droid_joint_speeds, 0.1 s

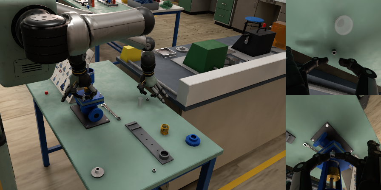R joints 91 -9 -112 118 -69 -20 73, 297 91 128, 14 11 -98, -78 62 -4, 10, tips 0 -16 129, 23 91 138, 0 11 130, -23 90 138. L joints 72 3 -97 35 -64 -12 59, 686 113 29, 17 7 -98, -46 89 -1, 24, tips 0 22 129, 23 -103 129, 0 -20 130, -23 -102 129. Torso joints 788. Base. Camera -104 -906 778, 51 70 -50, 83 -56 7

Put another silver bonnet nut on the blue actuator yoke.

[-0.03, -0.01, -0.03, -0.02, 0.02, -0.03, -0.02, 1.00, 0.000, 0.000, 0.000, 0.000, 0.000, 0.000, 0.000, 0.000, 0.000, 0.000, 0.000, 0.000, 0.00, -0.01, 0.00, -0.01, 0.00, 0.00, 0.00, 0.81, 0.000, 0.000, 0.000, 0.000, 0.000, 0.000, 0.000, 0.000, 0.000, 0.000, 0.000, 0.000, 0.001, 0.000, 0.000, 0.00]
